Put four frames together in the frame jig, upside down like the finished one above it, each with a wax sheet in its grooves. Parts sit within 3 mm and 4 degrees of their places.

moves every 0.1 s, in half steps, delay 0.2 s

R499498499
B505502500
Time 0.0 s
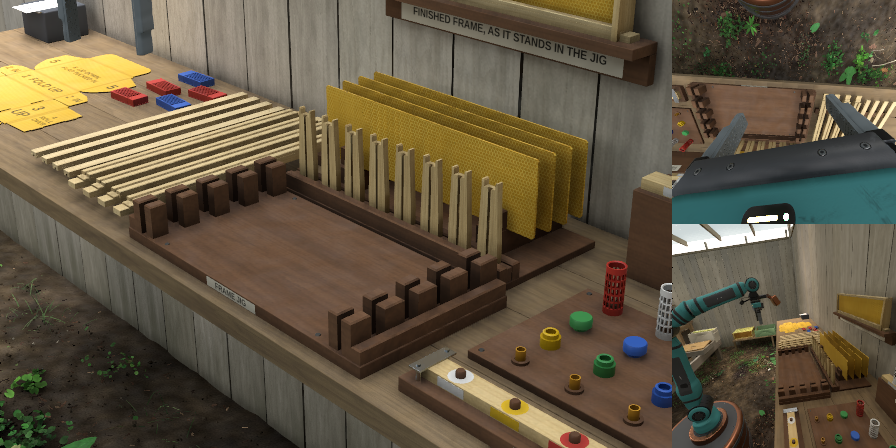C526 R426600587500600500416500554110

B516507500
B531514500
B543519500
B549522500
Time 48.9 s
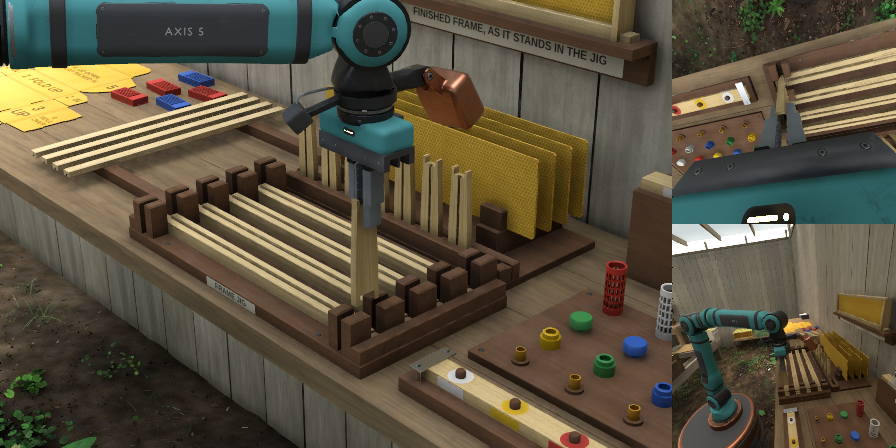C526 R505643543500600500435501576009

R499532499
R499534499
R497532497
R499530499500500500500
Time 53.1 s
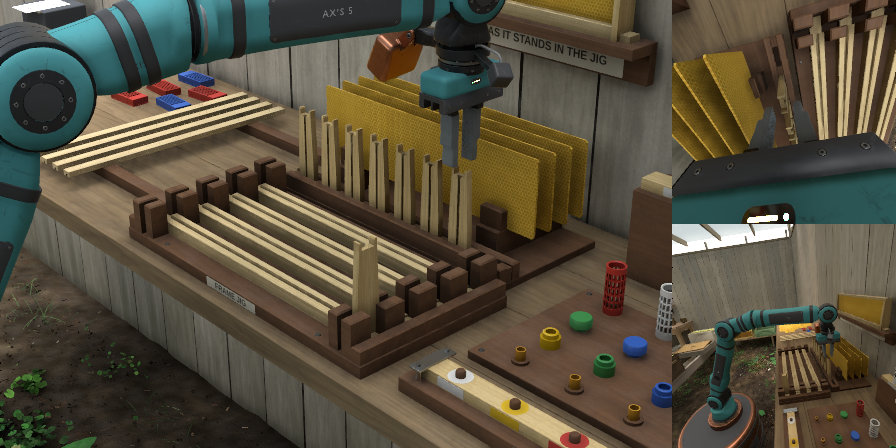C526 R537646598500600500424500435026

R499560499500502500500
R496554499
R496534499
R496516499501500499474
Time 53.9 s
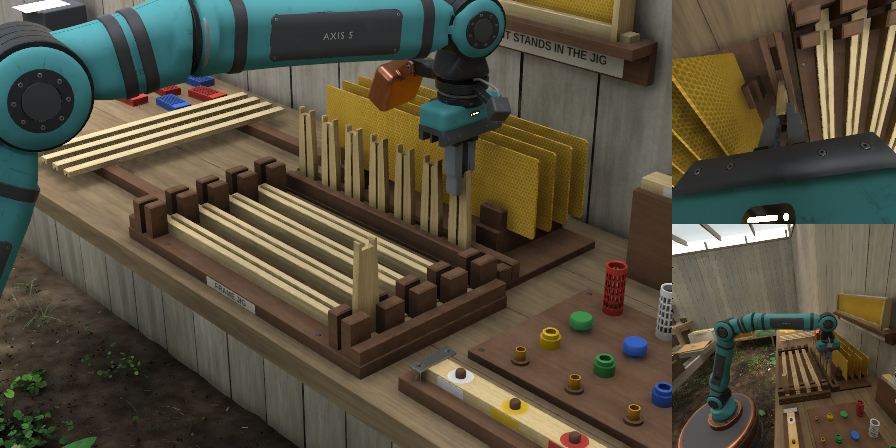C526 R537657598500600500424500435009

R497474500
R497448497
R494414492500506500500
R491396483500514500500
R483402469500532500500
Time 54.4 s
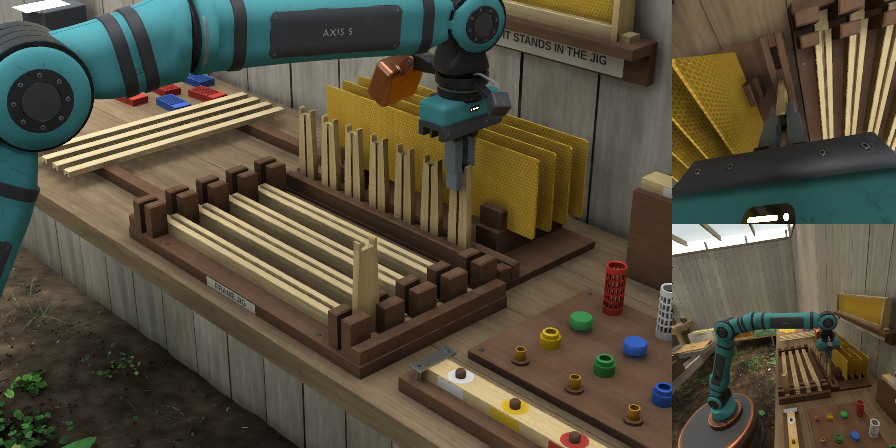C526 R537652598500600500424500435009

R476424453500552500500
R469448441500566500500
R466462432500572500500
R464474431500572500500
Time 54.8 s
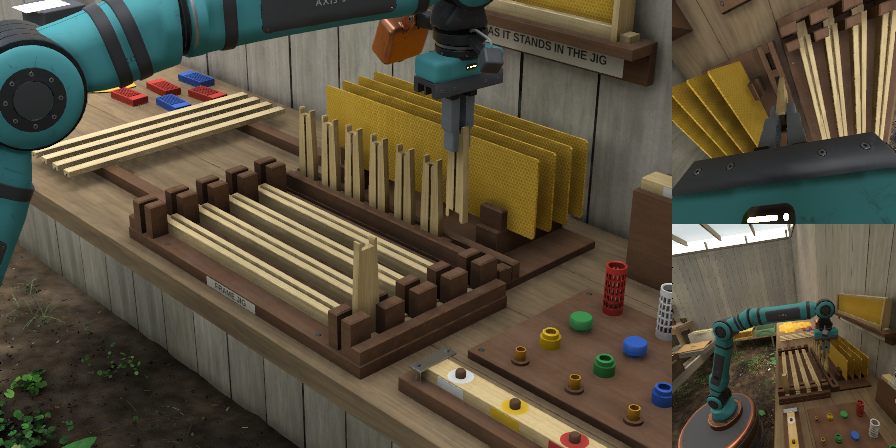C526 R535637593500600500412500452009

R463482429499572499500
R464490428499572499500
R463492427500572500500
R461494428500572500500
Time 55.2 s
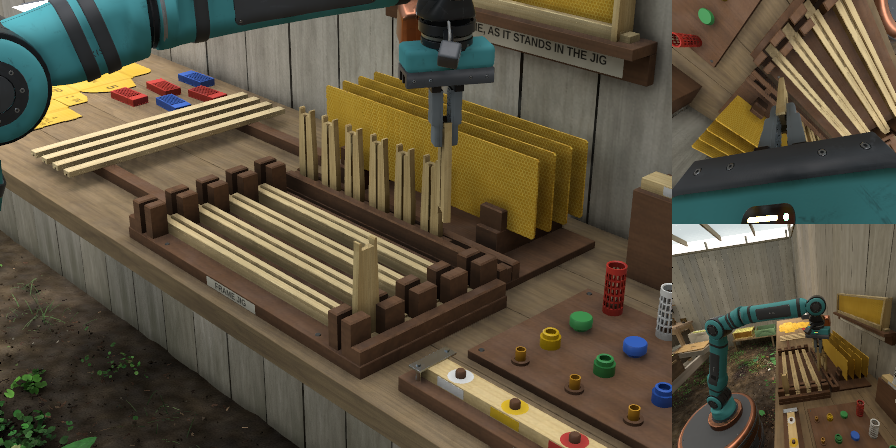C526 R529633581500600500400500493009

R463496427500574500500
R461498428500574500500
R463498427500572500500
R461502425500572500500
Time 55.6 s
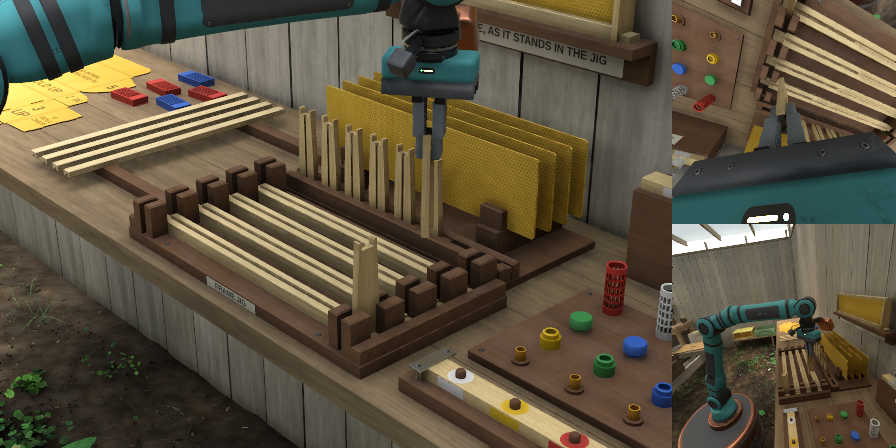C526 R524633569500600500407500536009

R461506425497566500500
R466514435497550500500
R473520451499528499500
R484516470
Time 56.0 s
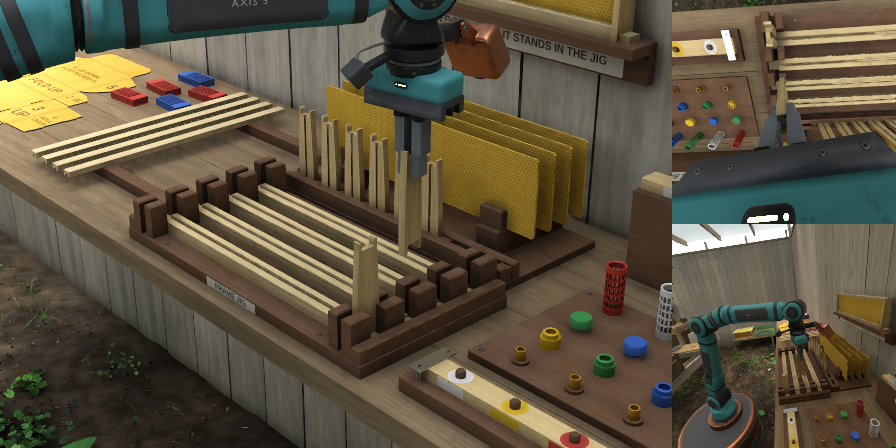C526 R518634556500600500429500570009

R491508486
R496500496500500500500
hold
hold
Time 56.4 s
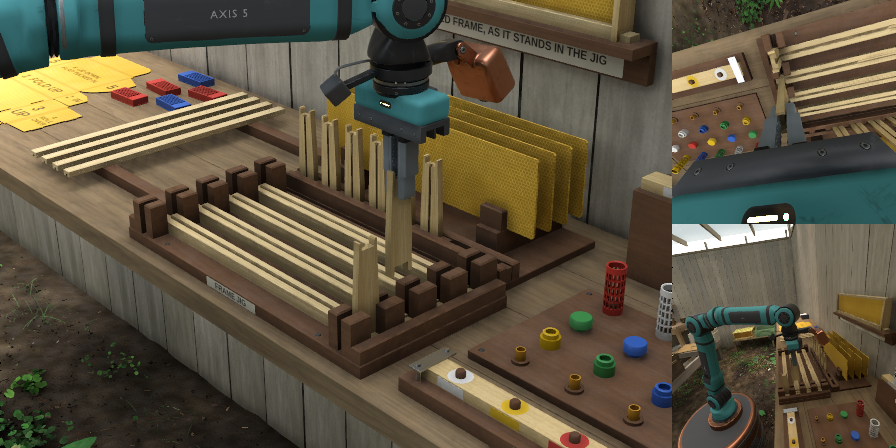C526 R515637551500600500435500576009

R497506500
R499518501
R499526501
R499528501499502499500
R497526500
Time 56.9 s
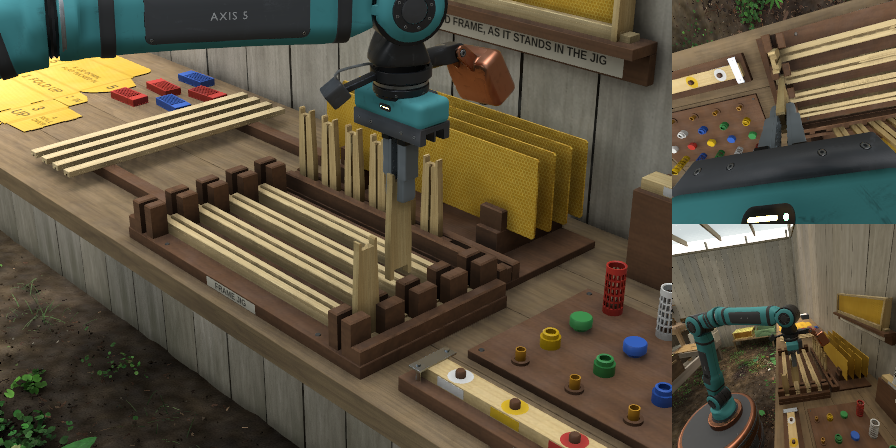C526 R515639551500600500435500576009

R497526500497500497500
R499528499
R499530499497500497500
R497532497
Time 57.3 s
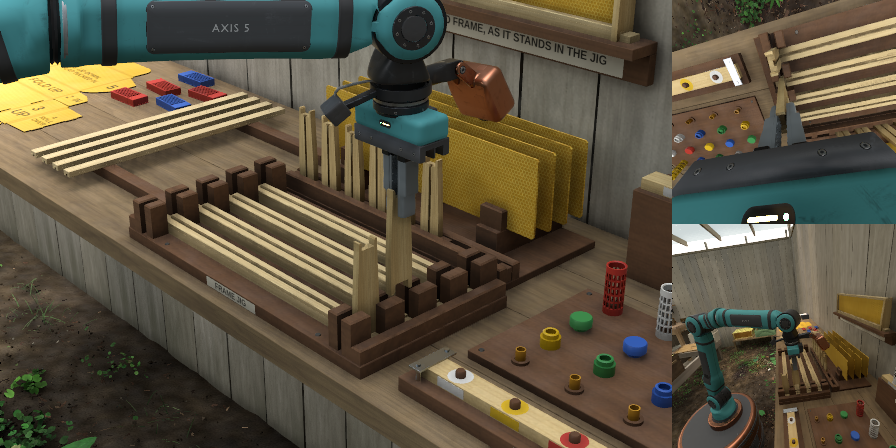C526 R515644552501600499435501576009

R497534497
R497532497
R499530499501500499500
R499526499503500500500
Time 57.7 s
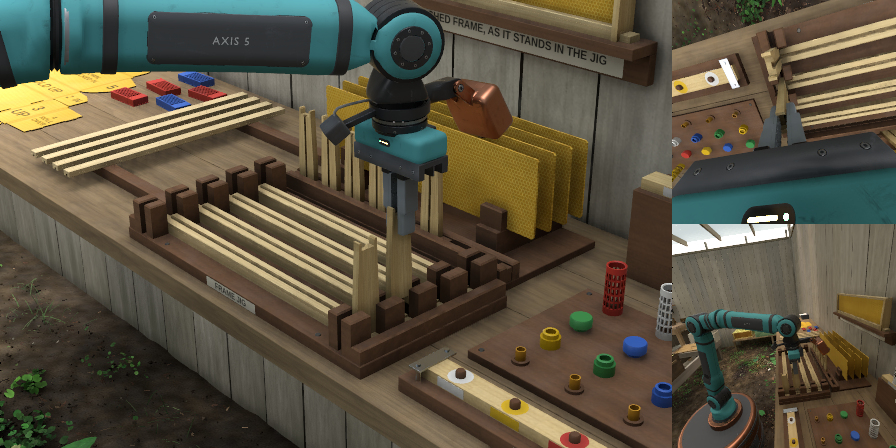C526 R515650552501600498435502576009

R497522500504500501500
R497512500
hold
hold
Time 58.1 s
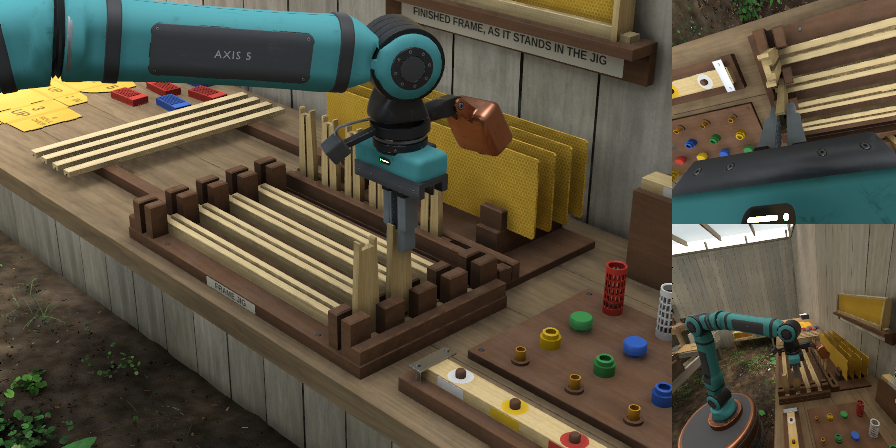C526 R515655551501600500435501576009

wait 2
R497498500500500500517
R497496500
hold
R497490500
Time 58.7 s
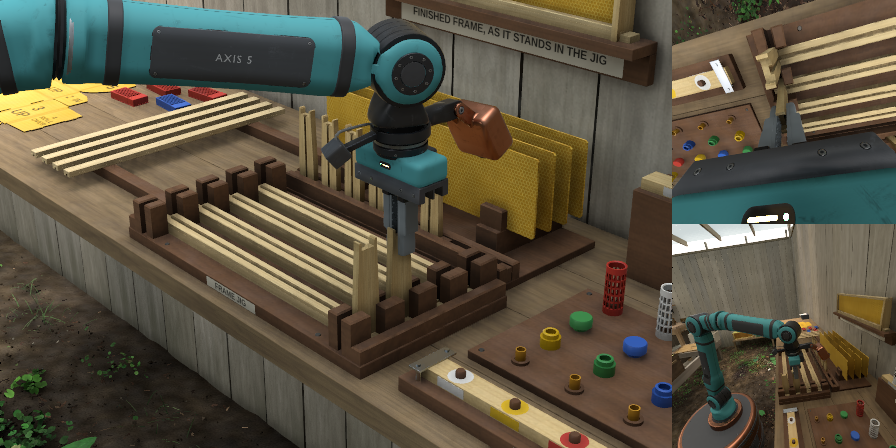C526 R515655552501600500435500576026

R497470500
R497446500500498500500
R499416504500486500500
R501396513500472500500
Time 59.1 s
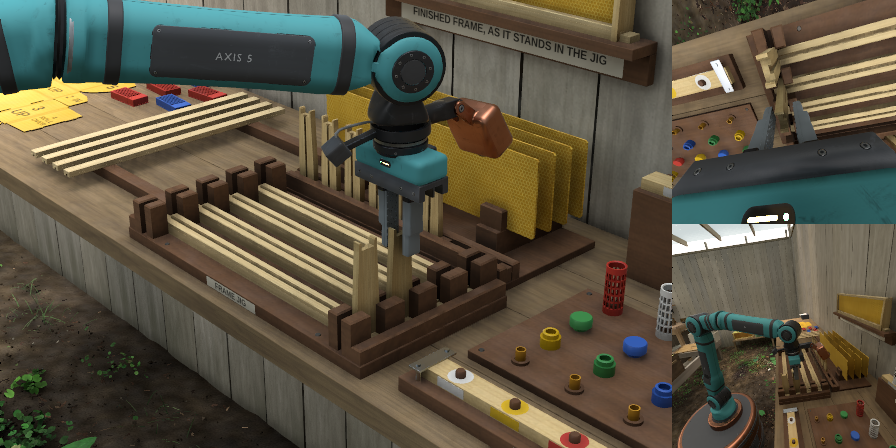C526 R515653552501600500435500576026

R504394527500456500500
R507404544500442500500
R512428565500432500500
R516450581500428500500
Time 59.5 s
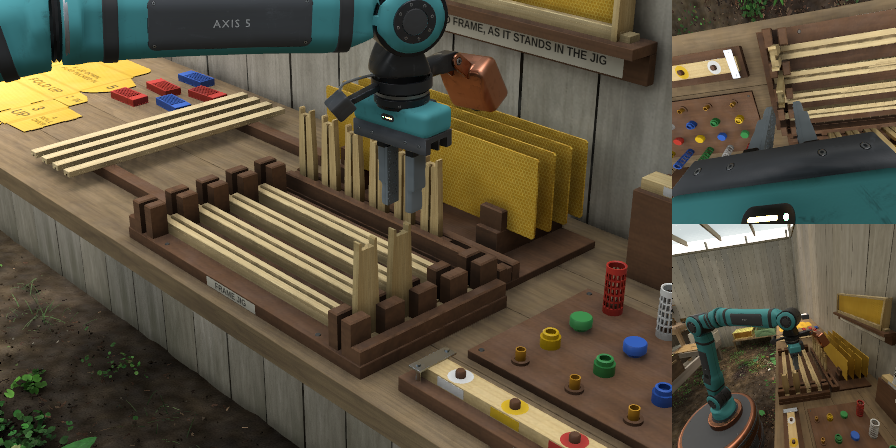C526 R516637554501600500423500564026

R519474592500428500500
R519492595500428500500
R520510596499428501500
R519520595500428500500
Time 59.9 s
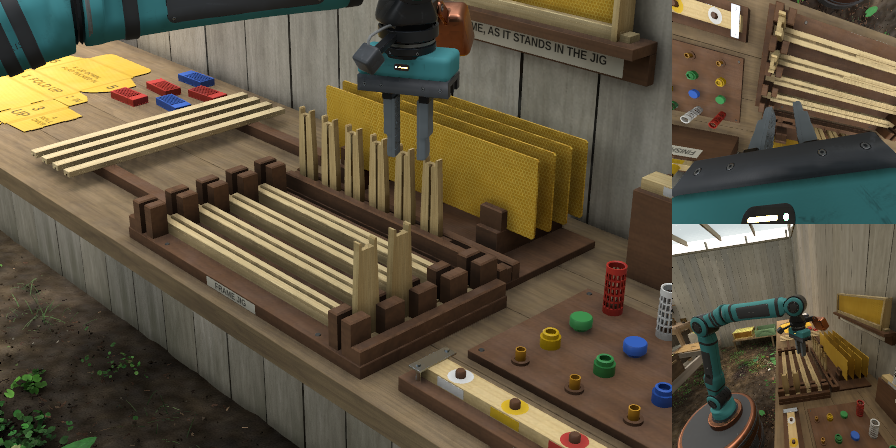C526 R519629568501600500404501527026

R519528595501428501500
R519530595501430501500
R517532593501430501500
R519534595500430500500
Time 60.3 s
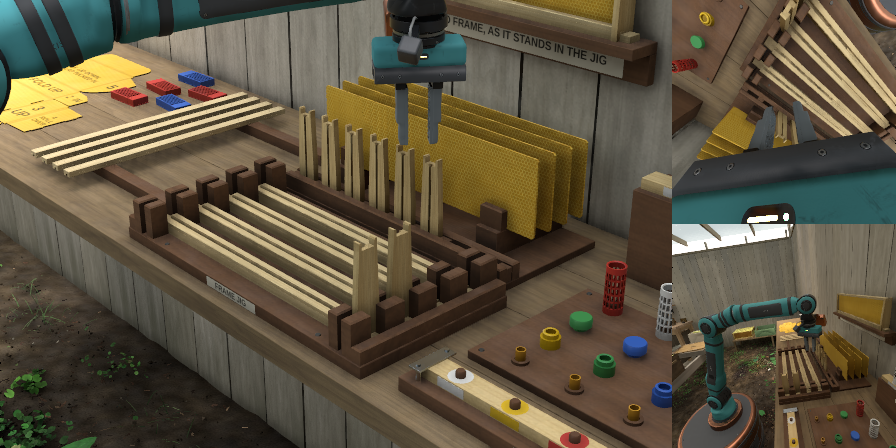C526 R523633584500600500401500485026

R519536592500432500500
R519540592500438500500
R514542573500458500500
R510540552501476499500
